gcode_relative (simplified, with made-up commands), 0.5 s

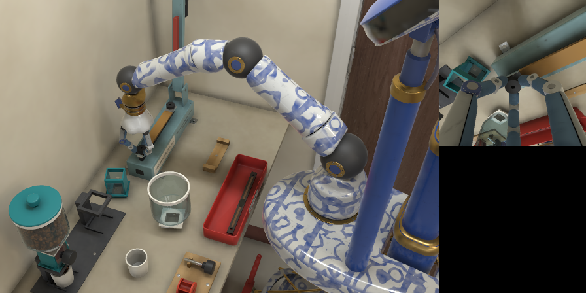R 630 88 886, 0 0 -100, -75 -67 0, 22, tips 0 -18 146, 17 9 146, -15 11 146. Base. Camera -165 931 2022, 37 -60 -71, -85 -52 -1

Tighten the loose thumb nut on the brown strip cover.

G91 G1 X0.0 Y0.0 Z0.0 A0.1 B0.0 C-1.2 S8.7
M100 (thumb) 0.0 -15.8 7.0
M100 (index) 17.1 7.6 8.3
M100 (middle) -17.0 13.2 9.9
